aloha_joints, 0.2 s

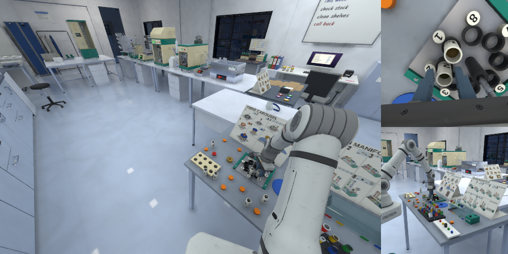R joints 11 38 107 0 35 -118, 565 -102 56, -1 0 -100, 96 28 -1, 32. Torso joints 480. Base. Camera 7 174 746, 77 22 -60, 28 -96 0
[0.200, 0.661, 1.875, 0.003, 0.612, -2.054, 0.29, 0.480, 0.000, 0.000, 0.000]

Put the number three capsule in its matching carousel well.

[0.196, 0.608, 1.875, 0.003, 0.666, -2.041, 0.29, 0.480, 0.000, 0.000, 0.000]
